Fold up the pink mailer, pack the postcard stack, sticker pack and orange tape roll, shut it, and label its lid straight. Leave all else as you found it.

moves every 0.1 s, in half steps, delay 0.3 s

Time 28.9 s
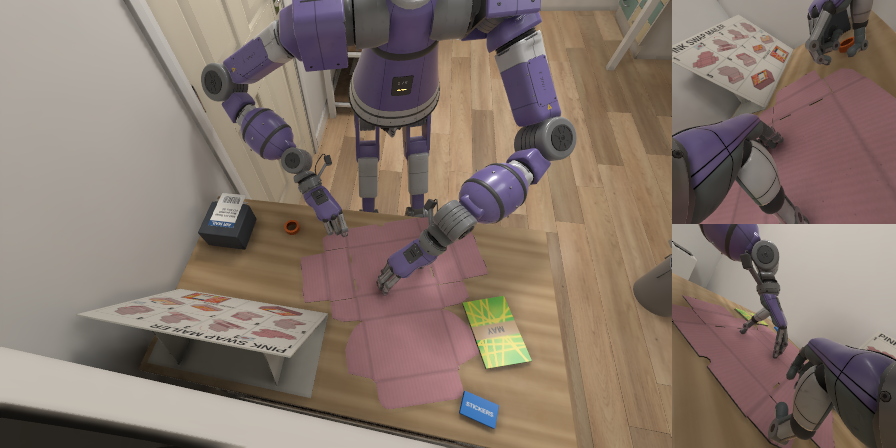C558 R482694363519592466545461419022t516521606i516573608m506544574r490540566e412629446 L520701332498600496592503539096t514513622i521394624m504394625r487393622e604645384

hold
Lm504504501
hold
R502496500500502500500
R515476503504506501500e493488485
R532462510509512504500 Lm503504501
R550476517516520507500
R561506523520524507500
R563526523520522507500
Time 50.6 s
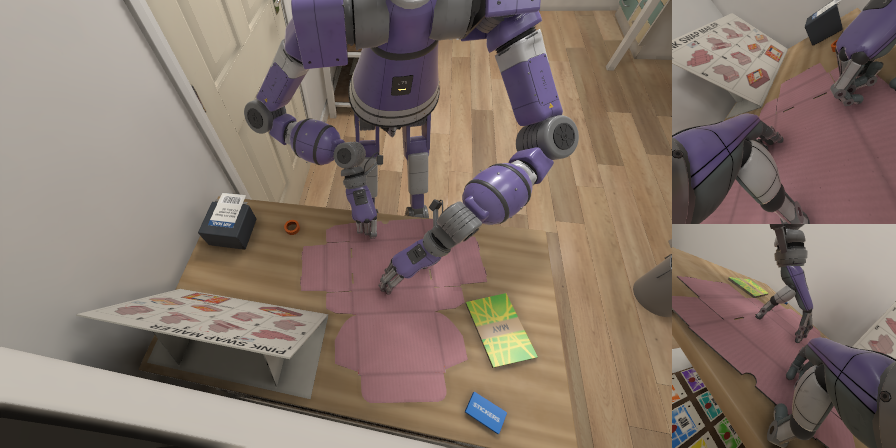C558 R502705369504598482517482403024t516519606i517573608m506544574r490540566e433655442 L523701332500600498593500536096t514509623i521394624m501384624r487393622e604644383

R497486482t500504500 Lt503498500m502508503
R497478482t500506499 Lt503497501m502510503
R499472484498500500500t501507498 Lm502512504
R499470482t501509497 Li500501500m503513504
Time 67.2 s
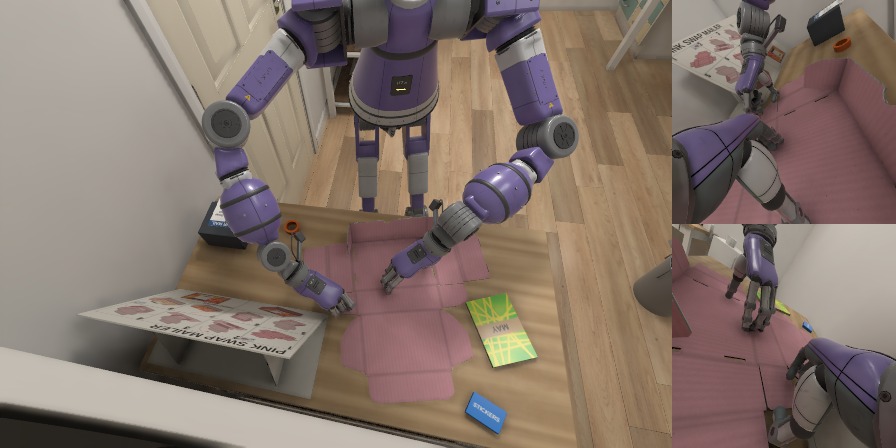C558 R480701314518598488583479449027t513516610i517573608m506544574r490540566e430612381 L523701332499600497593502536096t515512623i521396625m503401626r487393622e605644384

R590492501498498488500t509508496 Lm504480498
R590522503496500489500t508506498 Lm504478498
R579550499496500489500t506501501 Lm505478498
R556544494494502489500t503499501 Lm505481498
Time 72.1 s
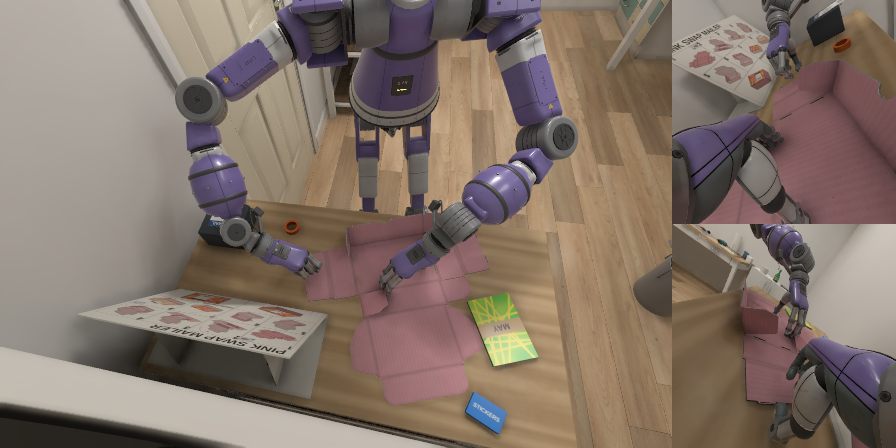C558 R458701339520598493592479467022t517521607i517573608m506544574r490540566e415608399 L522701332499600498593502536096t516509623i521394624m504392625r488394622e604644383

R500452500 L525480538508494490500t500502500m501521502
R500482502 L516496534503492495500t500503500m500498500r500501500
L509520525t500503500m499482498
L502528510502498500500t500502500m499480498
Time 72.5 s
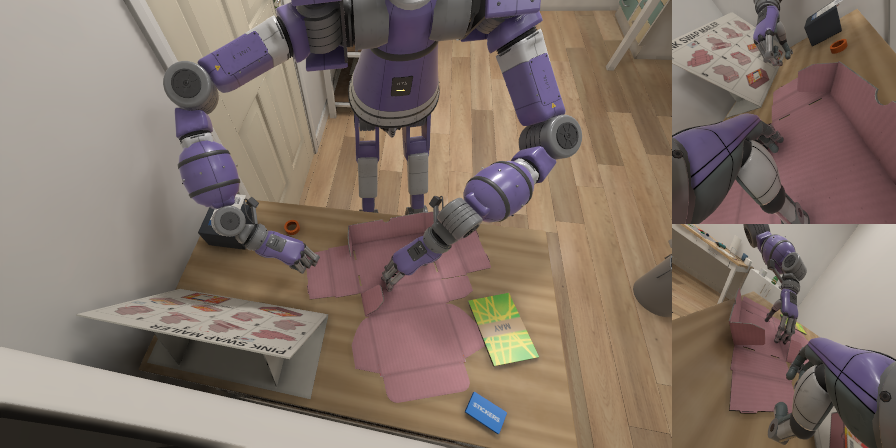C558 R458688338520598493592479467022t517521607i517573608m506544574r490540566e412601402 L525700335502600500593498537091t515508623i521394624m505411627r487392621e607643384

L500532502m499485498
L503540504m499486499
L503540504503500495500m499483500
L503538504m498481500
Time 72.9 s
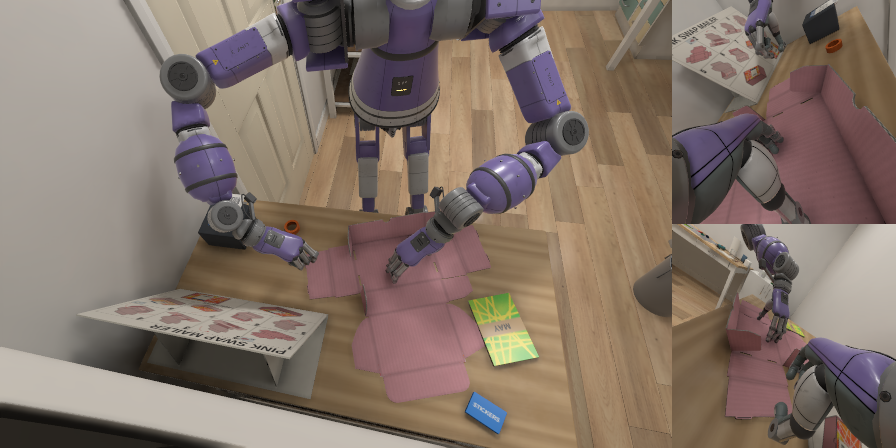C558 R458686339520598493592479467022t517521607i517573608m506544574r490540566e411600403 L527700340503600501591497540096t515512623i521394624m505406626r487393621e610644386

Lm498478501
Lm498476500
Lm498474500
Lm497472499
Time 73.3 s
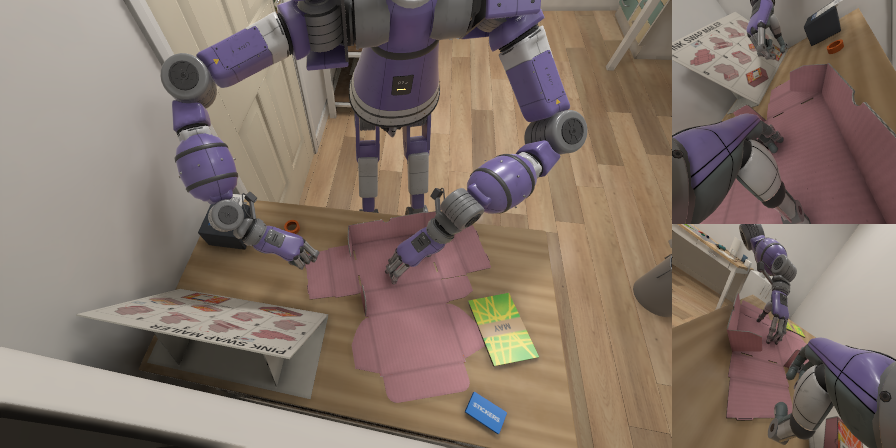C558 R458686339520598493592479467022t517521607i517573608m506544574r490540566e411600403 L526701340500600499591501541096t515512623i521394624m505406623r487393621e611644388

R497502494 Lm497470499
R497502493
Lm497471498
Lm497476497
R497502496 Lt501500500m498485497
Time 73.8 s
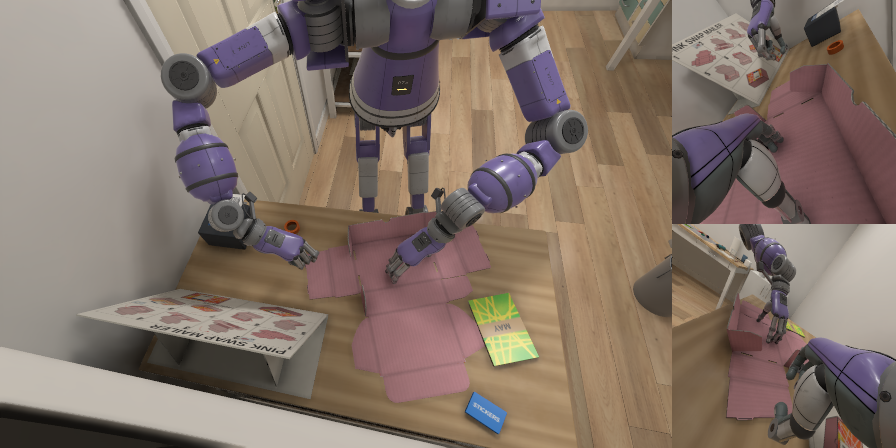C558 R458686339520598493592479467022t517521607i517573608m506544574r490540566e412600403 L527701340499600498591502541096t515512623i521394624m504398624r487393621e611645388

Lm499497499
R504510489500496500500 Li500501501m501508503
R516536466500482500500 Lt501498501i500502501m502514504
R522562455500476500500 Lm502515504
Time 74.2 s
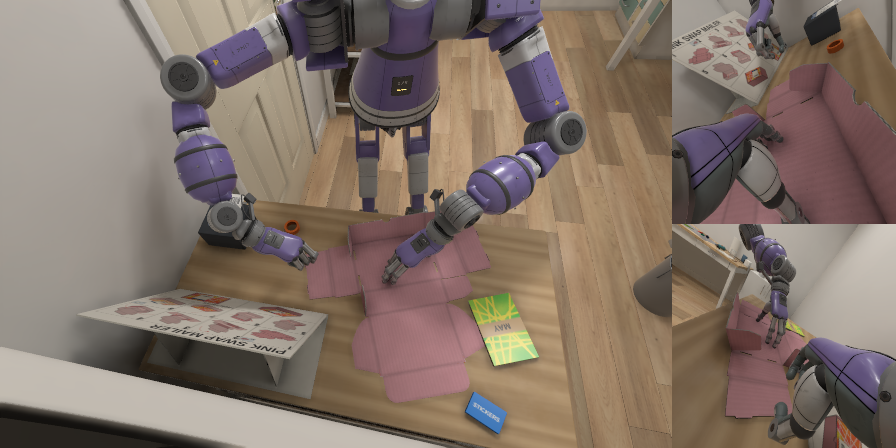C558 R458686339520598493592479467022t517521607i517573608m506544574r490540566e411600403 L526702339500600500591500540096t515514622i521393623m502375621r487393621e610645388

R518574468500484500500 Lt502497501m503517504
R508572488500494502500 Lt502496501i500501500m503519504
R504562497 Lt501495502m502521504
R506546499501500504500 Lt501494502m502524504
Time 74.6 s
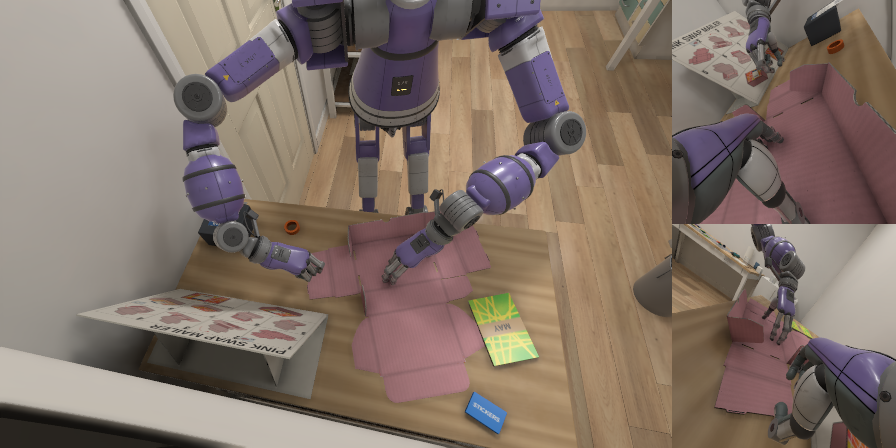C558 R461695333521598496595479478022t517521607i517573608m506544574r490540566e417605394 L526702339500600499592501540096t515515622i521395624m502379622r487393621e610645387

R512524500 Lt501493502m502525503
R514510501t500499500 Lt501492502m502525503
R517510503 Lm501526504
R519508503t501499501 Lt501492503m501525504
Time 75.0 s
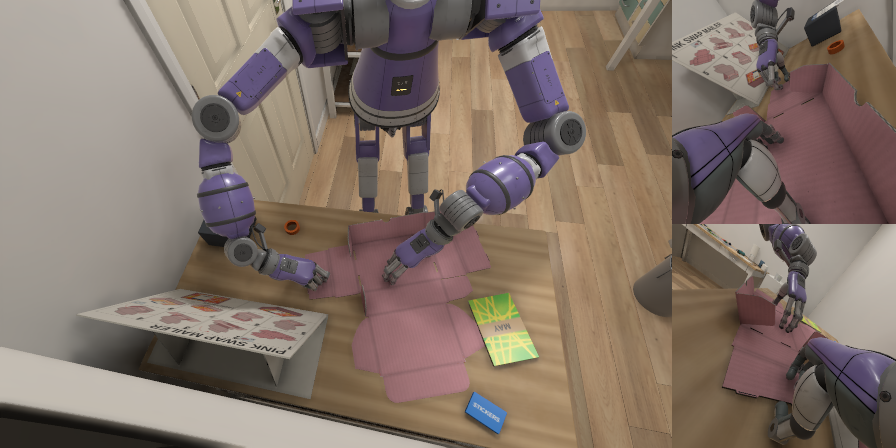C558 R462705332519598496596481479022t516521606i517573608m506544574r490540566e424614389 L526702339499600499592501540096t515515622i521395624m504385622r487393621e610645388

R521508502 Lt501491503m501526504
R523508504 Lt501491503i500501500m501526504
Rt502502501 Lm501527504
R516508501t503503501 Lt501492502
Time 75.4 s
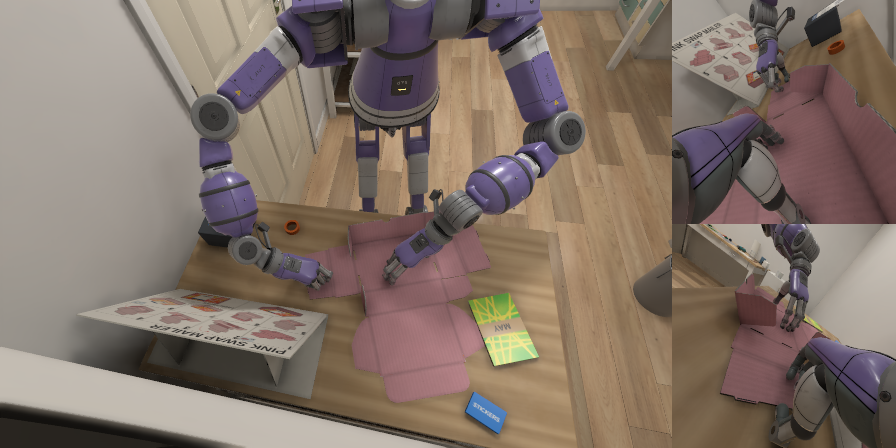C558 R464705332517598496596482479024t515520606i517573608m506544574r490540566e423613389 L525702339499600499592501540096t515513623i521396625m504389623r487393621e610645388

R514504501 Li500498500m501519504
R514498501t504504501 Lm501518504
R516490501t504505500 Lt500495501i500498499
R516482501 Li500499500m500516504
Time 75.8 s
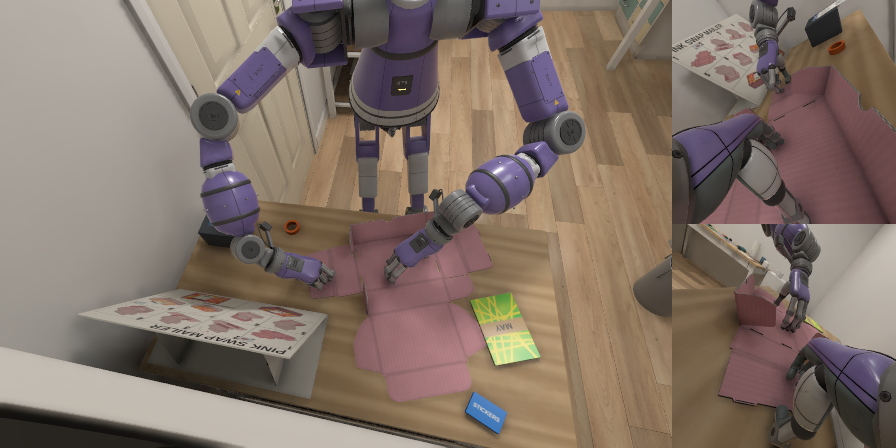C558 R465705333517598496596482479025t515518607i517573608m506544574r490540566e423612389 L525701339499600498591502540096t516509624i521396625m504397624r487393621e610645388

R514476501t504507498 Lt500498501m500513504
R514474501t503508497 Lm500511504
R518474501t503509497 Lt500499500m500509503
R523476502t503510497 Lt501500500m500507503
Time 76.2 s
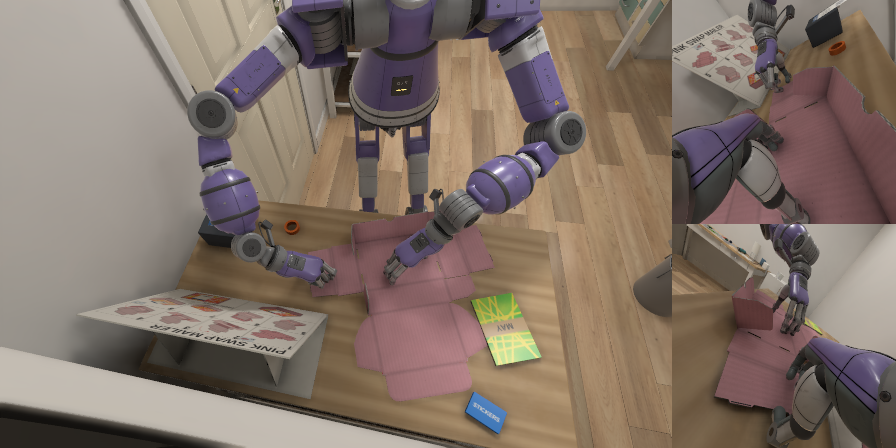C558 R467702333518598496596482479026t516517608i517573608m506544574r490540566e422610389 L525701339499600498591502540095t515507624i521394624m505401626r487393621e610645388

R523478502t503510497 Lm500506503
R523482502t503510497 Lt501501499m500504503
R525486501 Lm500503503
R510500500 Lt500502499m500502503
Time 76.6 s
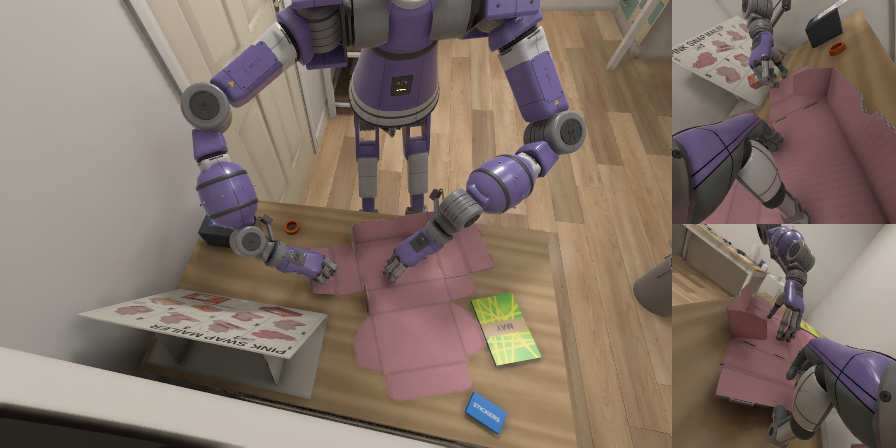C558 R468697333518598496596481479025t517518607i517573608m506544574r490540566e421607390 L525701339498600498591503540096t515508624i521394624m504401626r487393621e610645388

R471528495t502507499 Lm500501503
R446552492t501506500 Lm500500503
R456562492 Lm500499502
R478552494t498496502 Lm499499502
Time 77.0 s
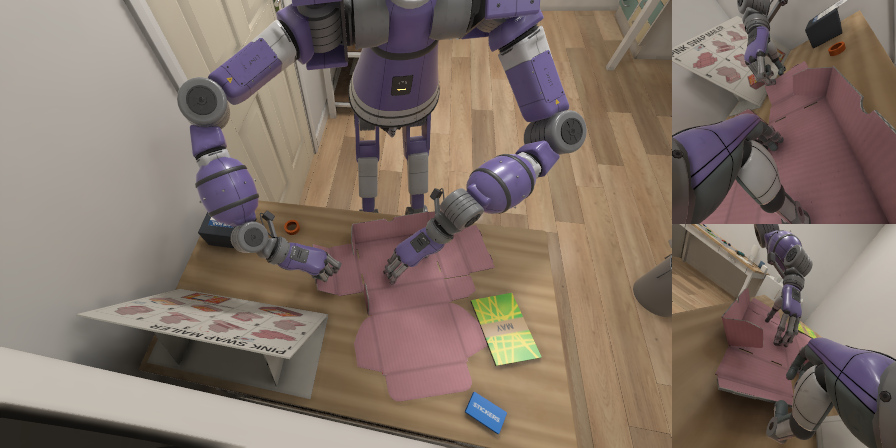C558 R468696333518598496596481480019t518524604i517573608m506544574r490540566e420607390 L526701339498600497591503540096t516509623i521394624m504399626r487393621e611645388

R493528497t498494502 Lt500499500m499498502
R506508499 Lt501499500m499497502
R529504503t498495501 Lm499497502
R545492504499498496500t499496501e499488496 Lm499496502
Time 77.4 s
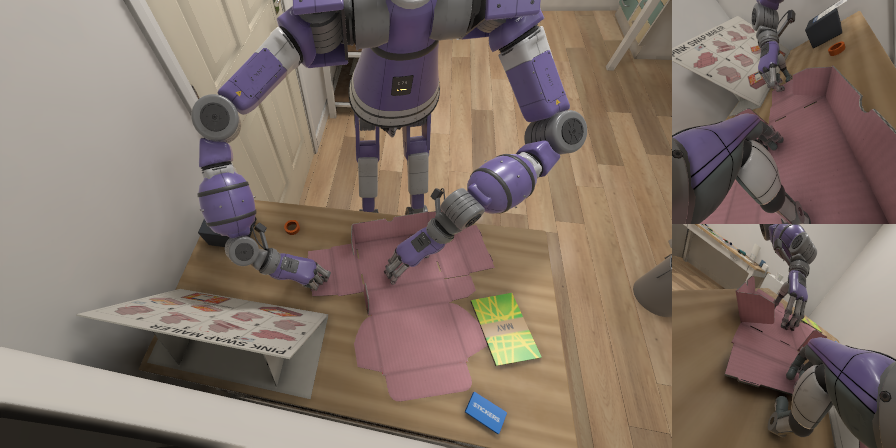C558 R462705332519598496596481480018t518525606i517573608m506544574r490540566e424614389 L526701339498600497591503540096t515509623i521394624m505398626r487393621e611645388

R546470506497492486500e496486499 Lt501499500
R542446506498488476500 Lm499494501
R535440504496490476500
R533438502496496476500t501501499 Lm499493501
